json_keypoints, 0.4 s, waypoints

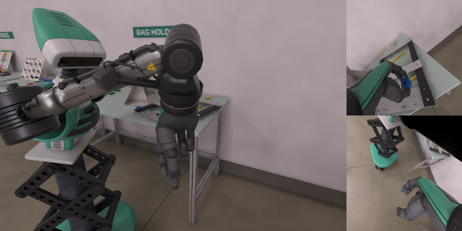R 471 -525 305, 7 -34 -94, -16 92 -35, 44, tips 15 17 124, 24 76 125, 6 77 126, -10 40 66, -22 39 60. L 523 318 171, 0 1 -100, -54 -84 0, 24, tips 15 -28 124, 24 -68 126, 6 -66 125, -10 -43 56, -22 -42 51. Base. Camera 472 -822 545, 1 92 -38, 100 -2 -2
{"right": {"points": [463.6, -484.3, 417.4, 476.5, -555.0, 316.0, 466.3, -495.5, 293.6], "thumb": [15.3, 17.0, 124.2], "index": [24.0, 76.3, 125.3], "middle": [5.9, 76.7, 125.6], "ring": [-9.9, 40.3, 66.3], "little": [-21.6, 38.8, 59.7]}, "left": {"points": [523.3, 317.2, 291.5, 511.3, 299.2, 171.4, 535.1, 336.5, 171.6], "thumb": [14.7, -27.8, 123.9], "index": [23.6, -68.0, 125.6], "middle": [5.8, -66.0, 124.9], "ring": [-9.8, -42.8, 56.2], "little": [-21.8, -41.6, 51.1]}, "base": [0.0, 0.0, 0.000]}

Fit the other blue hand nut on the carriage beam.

{"right": {"points": [463.7, -484.5, 417.3, 476.6, -555.2, 315.9, 466.4, -495.6, 293.5]}, "left": {"points": [504.1, 285.7, 215.8, 496.3, 273.3, 95.8, 511.1, 298.6, 95.8], "thumb": [16.9, -46.6, 118.1], "index": [21.4, -53.4, 121.4], "middle": [5.9, -60.1, 122.9]}}
